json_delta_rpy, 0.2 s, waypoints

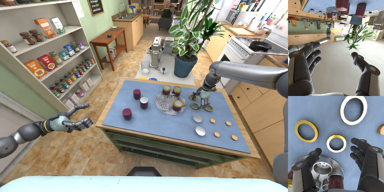R 605 -414 949, -1 -1 -100, -95 -31 1, 79, tips 0 -49 145, 23 48 147, 0 48 147, -23 48 147. L 395 297 1115, 44 -90 -2, 90 44 1, 83, tips 0 52 145, 23 -49 147, 0 -49 147, -23 -49 147. Base. Camera 133 1 1543, 67 1 -74, 1 -100 0

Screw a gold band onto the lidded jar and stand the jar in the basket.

{"right": {"position": {"x": -0.6, "y": 0.7, "z": -3.6}, "rotation": {"roll": -0.1, "pitch": -0.1, "yaw": 0.0}, "thumb": {"thumb_x": 0.0, "thumb_y": 0.1, "thumb_z": 0.0}, "index": {"index_x": 0.0, "index_y": -0.2, "index_z": 0.0}, "middle": {"middle_x": 0.0, "middle_y": 0.4, "middle_z": -0.1}, "ring": {"ring_x": 0.0, "ring_y": -0.5, "ring_z": -0.1}}, "left": {"position": {"x": -0.3, "y": 0.1, "z": 0.0}, "rotation": {"roll": -0.1, "pitch": 0.0, "yaw": 0.0}, "thumb": {"thumb_x": 0.0, "thumb_y": -0.2, "thumb_z": -0.1}, "index": {"index_x": 0.0, "index_y": -0.2, "index_z": 0.0}, "middle": {"middle_x": 0.0, "middle_y": 0.3, "middle_z": 0.0}, "ring": {"ring_x": 0.0, "ring_y": -0.2, "ring_z": 0.0}}, "base": {"forward": -0.1, "left": 0.0, "turn_left": 0.0}}
